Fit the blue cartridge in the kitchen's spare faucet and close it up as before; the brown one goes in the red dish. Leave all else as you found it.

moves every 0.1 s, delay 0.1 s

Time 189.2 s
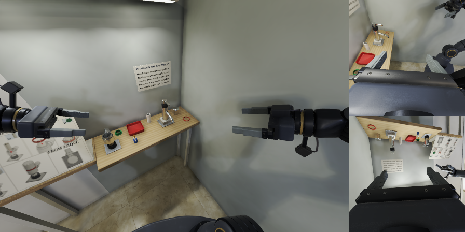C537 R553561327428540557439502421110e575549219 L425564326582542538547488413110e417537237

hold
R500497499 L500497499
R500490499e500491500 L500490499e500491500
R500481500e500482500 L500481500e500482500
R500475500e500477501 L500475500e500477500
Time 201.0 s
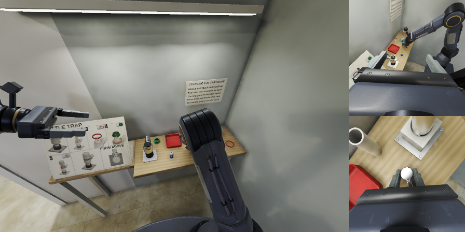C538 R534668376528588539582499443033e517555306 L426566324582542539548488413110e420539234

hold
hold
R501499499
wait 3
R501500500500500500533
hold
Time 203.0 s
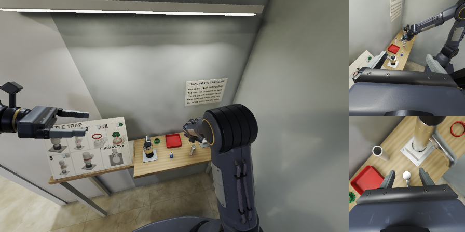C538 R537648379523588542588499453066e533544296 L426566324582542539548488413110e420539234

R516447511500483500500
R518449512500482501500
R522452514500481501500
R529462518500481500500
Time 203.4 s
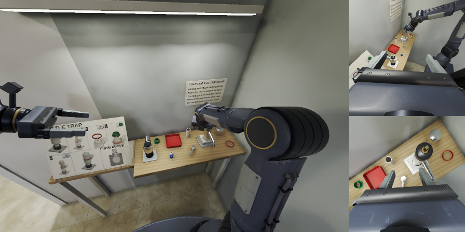C538 R543626383512588546597500476066e553539288 L426566324582542539548488413110e420539234

R531480520500483500500
R529506518500486500500
R522526513500491500500
R512534506
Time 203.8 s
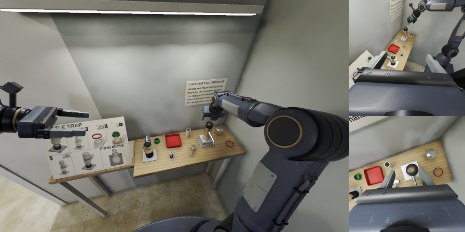C538 R553616390501588547600500498066e562541289 L426566324582542539548488413110e420539234

R504531501501499499500
R500523499
R500514499
hold
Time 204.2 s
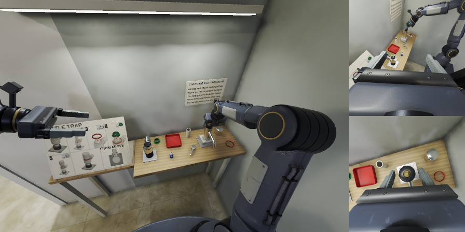C538 R558629393499588548600500504066e562544295 L426566324582543539548488413110e420539234

R500501498
hold
hold
hold
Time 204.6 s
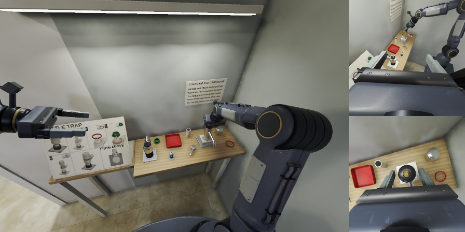C538 R558632393499588548600500503066e562544295 L426566324582543539548488413110e420539234

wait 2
R501499499500500500460
R501499499500500500460
R500499500500500501460
R500500500500500501460
R500500499500500500490
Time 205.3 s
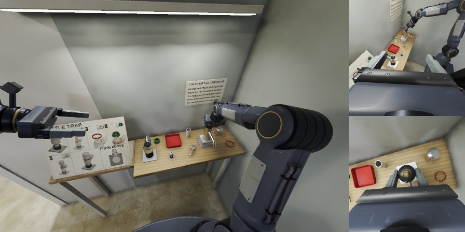C538 R558632393498588548600500503045e562544295 L426566324582543539548488413110e420539234

R500500499500500500490
R500497499500500500490
R500491499
R500482499
R500475500
